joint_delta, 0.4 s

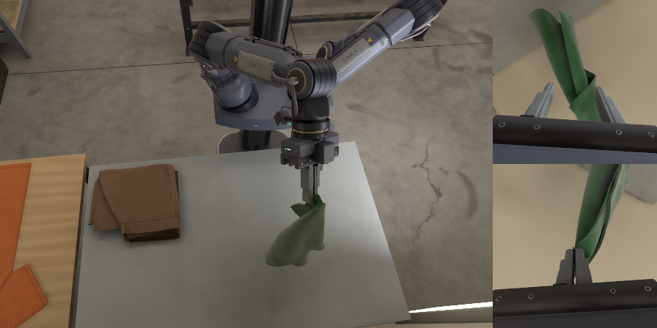R joints -21 37 30 44 -60 77 2, 641 -61 1396, 71 0 -70, -36 86 -36, 3. L joints -4 20 41 128 -113 50 82, 470 22 1168, 87 -16 -46, 38 82 43, 59. Torso joints 591. Base. Camera 856 -237 1998, -44 9 -89, 11 99 4

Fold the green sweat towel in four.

R486485487512509508627498 L497489526508489509618500 B500500500
